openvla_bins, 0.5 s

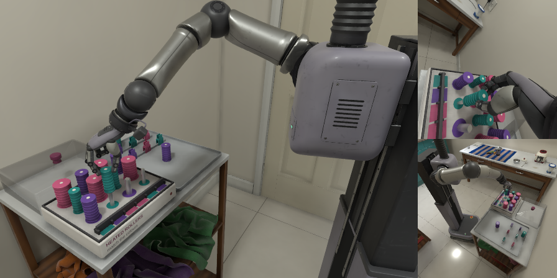R -249 73 655, -2 89 45, -98 7 -18, 19, tips 12 23 104, 20 55 105, 4 55 105, -8 36 47. Base. Camera 521, 1 -89 -45

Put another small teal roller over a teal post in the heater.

127 155 141 128 128 128 13 128 128 128 128 128 128 128 128 128 128 128 128 128 128 128
